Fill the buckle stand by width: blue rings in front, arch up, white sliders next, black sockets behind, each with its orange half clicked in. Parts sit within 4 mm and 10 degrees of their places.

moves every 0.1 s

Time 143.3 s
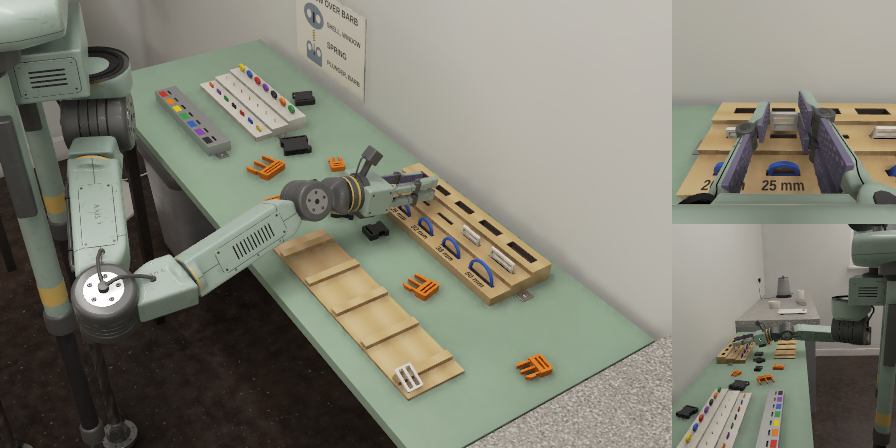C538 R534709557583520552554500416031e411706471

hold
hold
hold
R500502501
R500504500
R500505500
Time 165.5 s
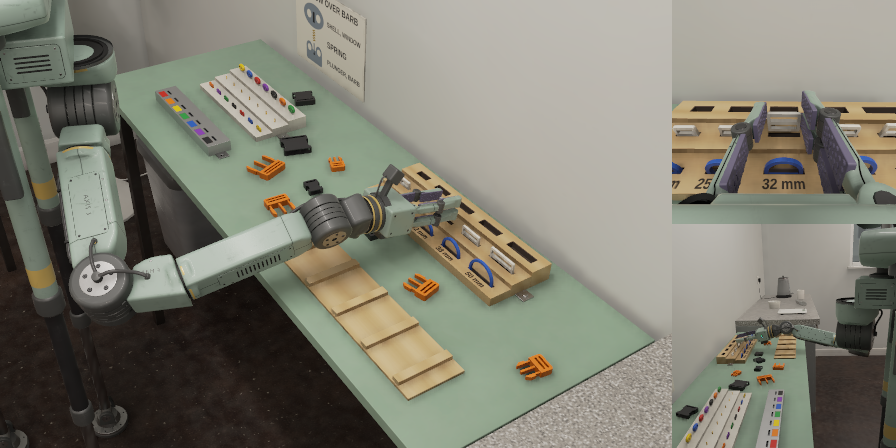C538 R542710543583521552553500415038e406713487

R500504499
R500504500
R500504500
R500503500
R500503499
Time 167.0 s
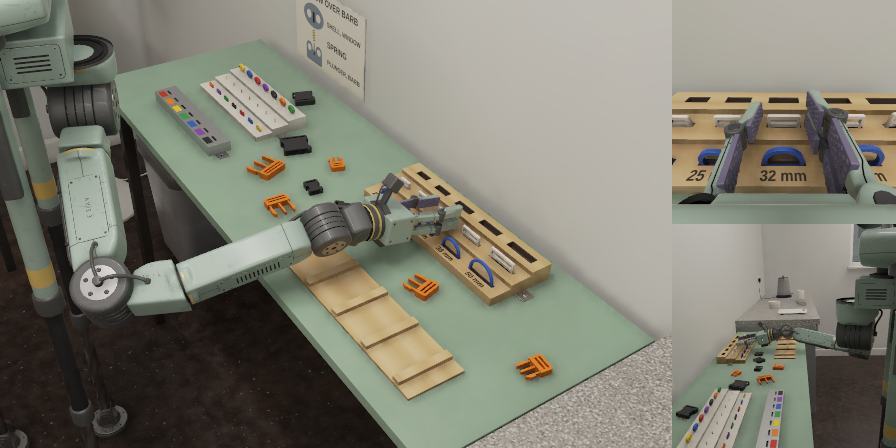C538 R542714543583521552553500415048e405716488

hold
hold
hold
hold
hold
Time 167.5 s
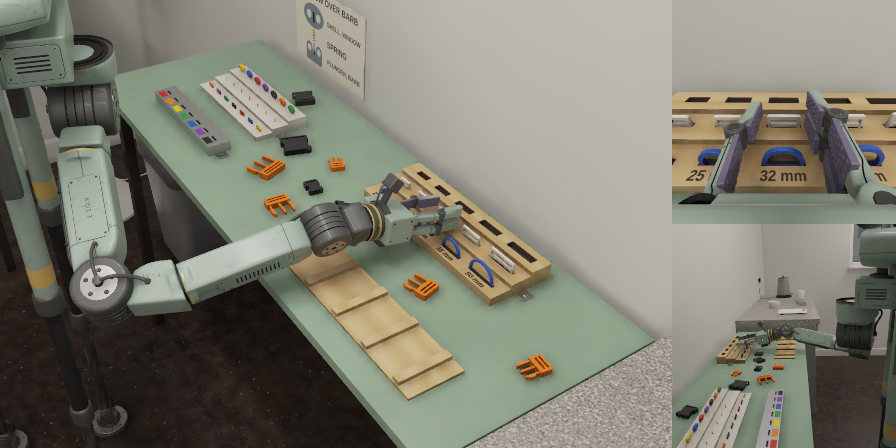C538 R542714543583521552553500415048e405716488

hold
hold
hold
hold
R494495497
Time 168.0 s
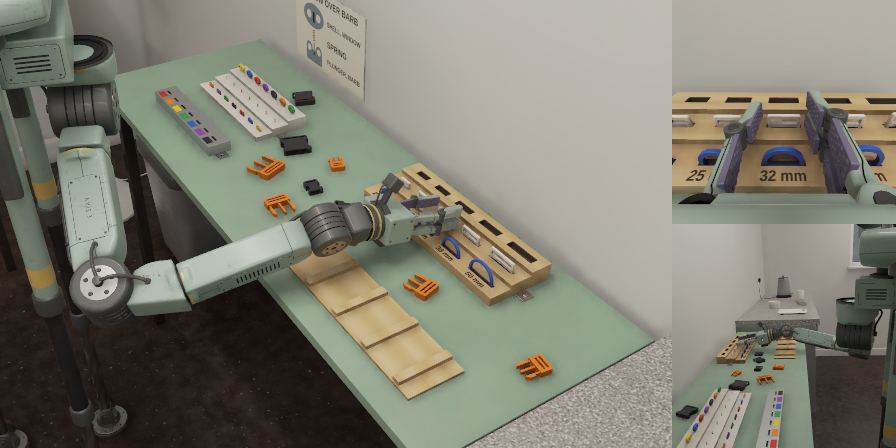C538 R542714543583521552553500415048e405716488

R488489494499500502500
R486483494495500508500
R487480499491500514492
R485480504488500519500
R481484508487501521500
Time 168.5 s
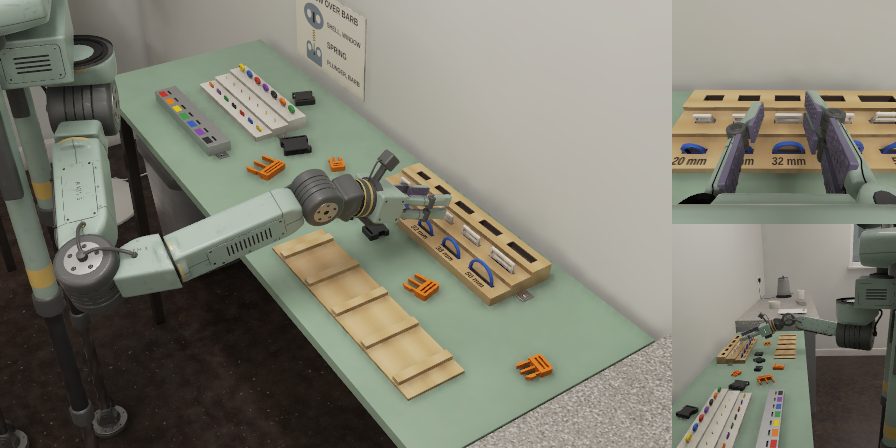C538 R536706542578540549553500415042e405697480

R479488510488506521500
R479491510489512521500
R480494511491516520500
R480495511492518519500
R479496511494519519500
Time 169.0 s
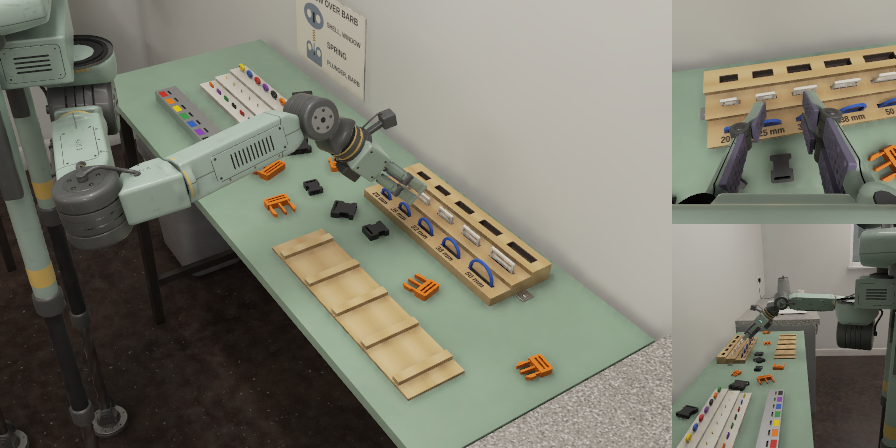C538 R525702547565572524535500406040e411666480

R478497512495519519500
R478499513496518519500
R478500514498518519500
R478500514499519519500
R478501514500520518500
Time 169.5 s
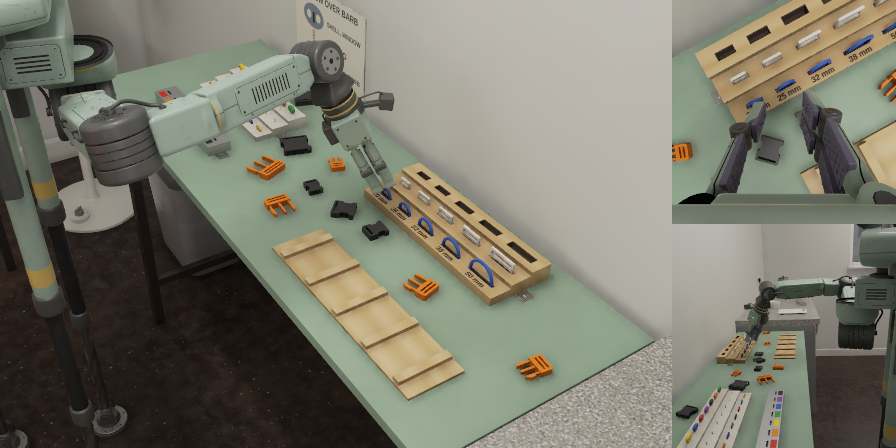C538 R514701553542591501502500400040e423647489

R478502514501520518500e526497516
R478502514503520518500e525507512
R478503515504520517500e521506511
R479504514505521516500e516499511
R479505514506521516500
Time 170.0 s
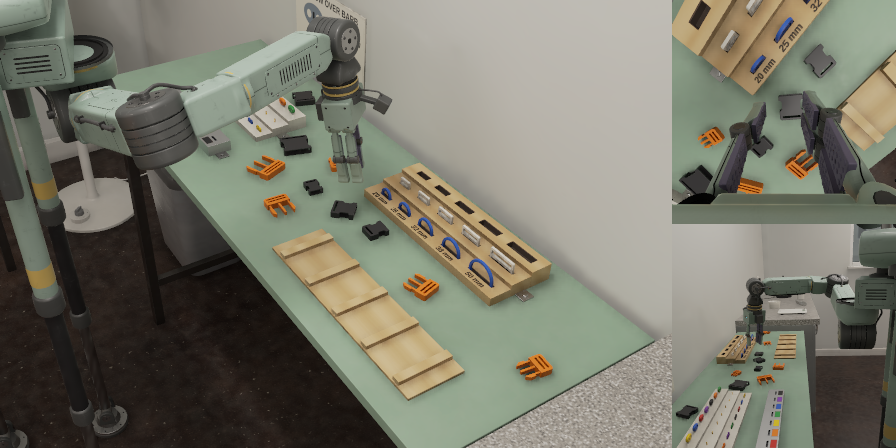C538 R503702560513599496467500406040e434646496

R480505514507521515500
R480506514508521514500
R481507514508522512500
R483508512507522510500
R483510512507523507500
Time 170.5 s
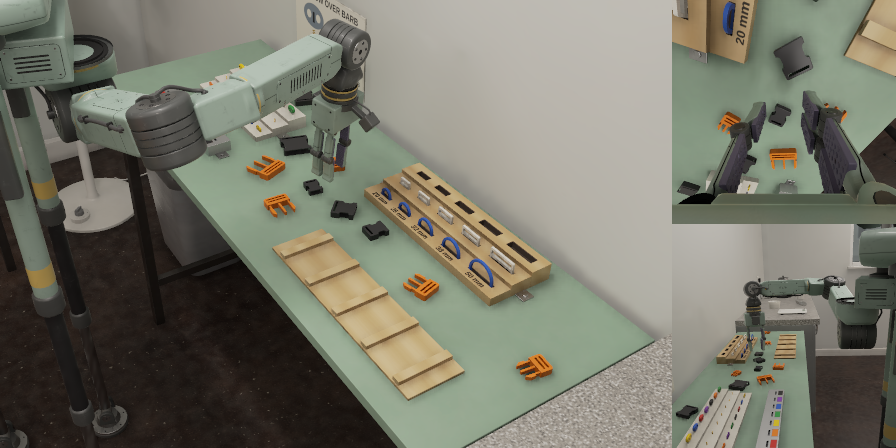C538 R493705567491599508434500425040e436647497

R485511511505523504500
R488512509502521501500
R492512506500519500500
R494512504500516500500
R497510502500512500500
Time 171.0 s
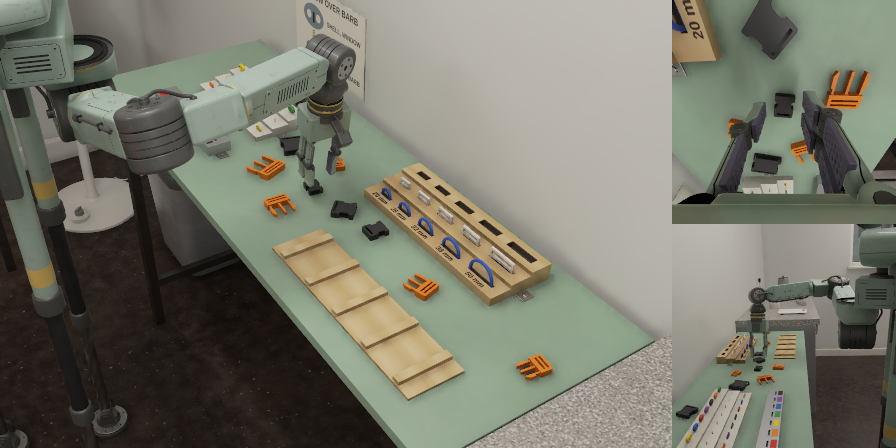C538 R487711571492599515413500451040e432647494

R498508501500508500500
R500505500500505500500
hold
hold
hold
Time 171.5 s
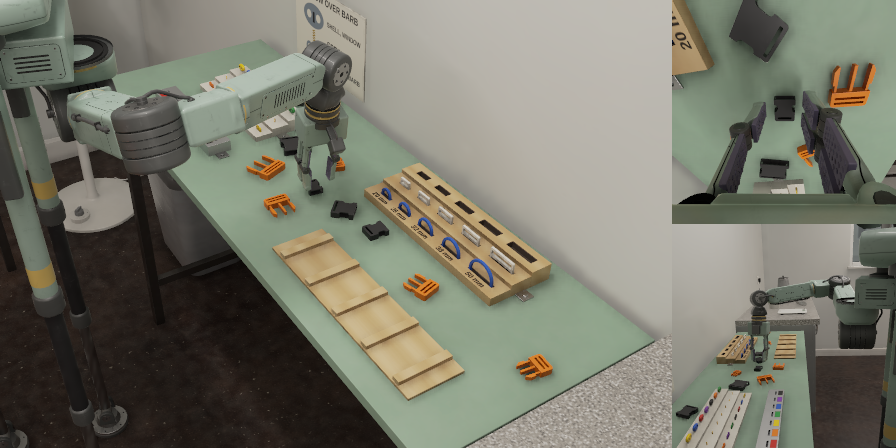C538 R487714571493598516408500461040e431647494

R500508500e501509500
R500515499e501511499
R500517499
R500513500
R499509500
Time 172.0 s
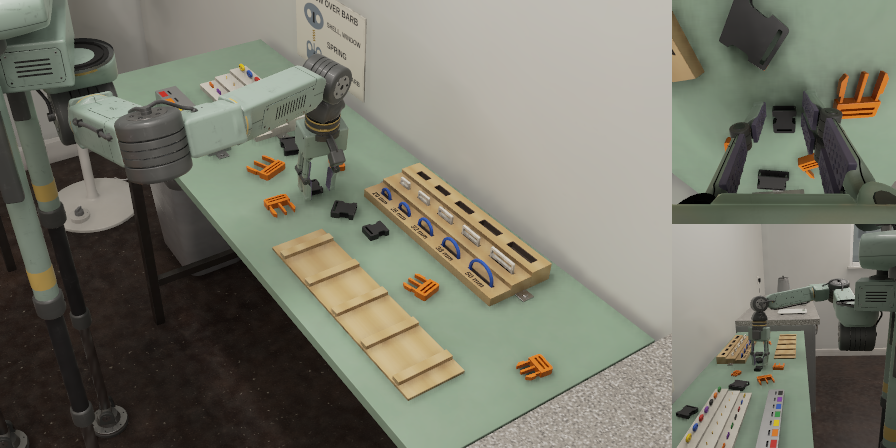C538 R487720571493598516408500461040e432651493

R500506500
hold
hold
R500500500
R500500500500500500480
hold
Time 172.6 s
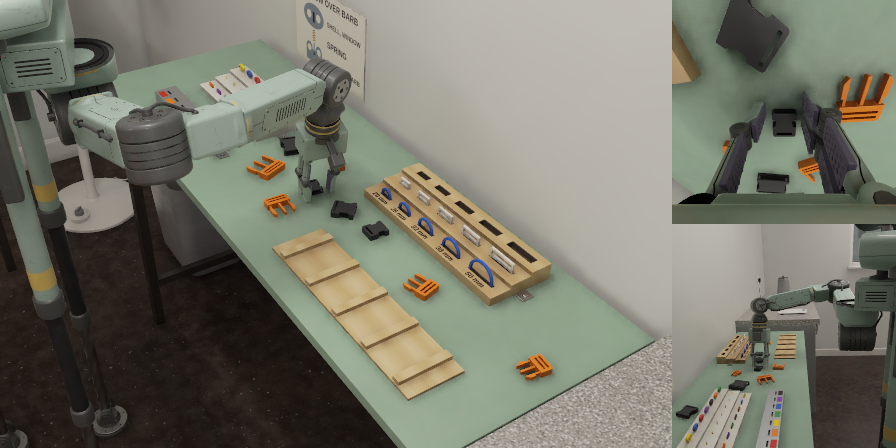C538 R487721571493598516408500461039e432651493

hold
hold
hold
hold
hold
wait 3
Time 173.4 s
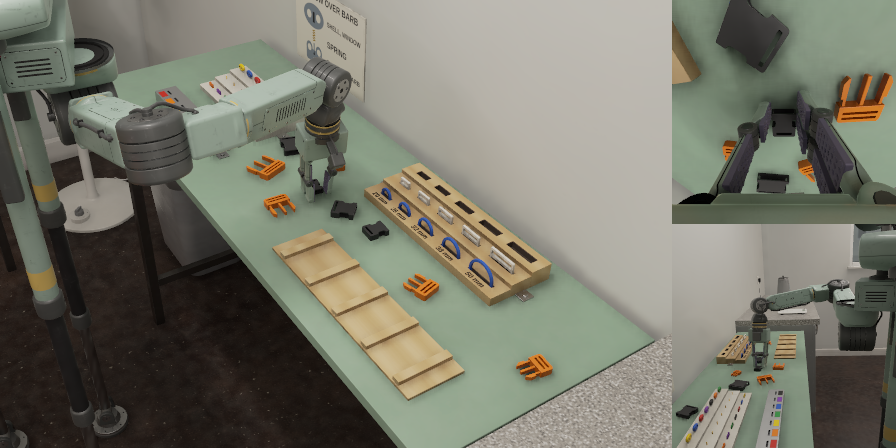C538 R487721571493598516408500461028e432651493

R500493500500498500500
R501487500500495500500
R503485500500489500500
R505487500500483500500
R509488500500478500500
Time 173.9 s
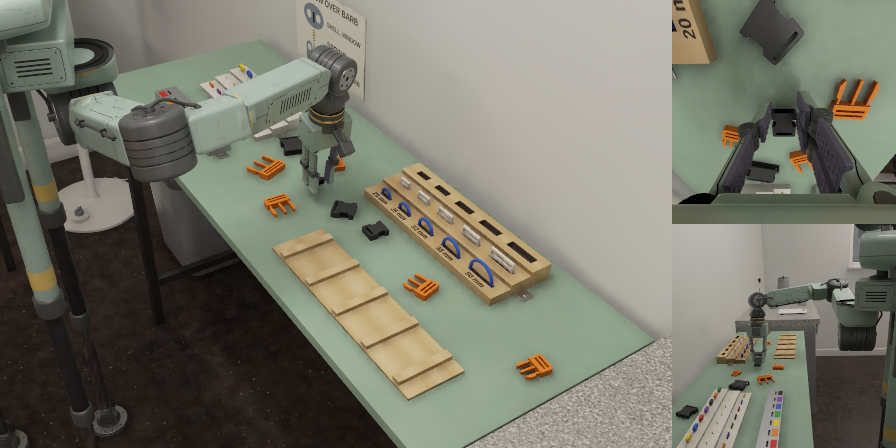C538 R488715571491598515417500444028e433650495

R512488500499475500500
R515490500496476497500
R516491500493477493500
R517492500492478489500
R518492501492478487500
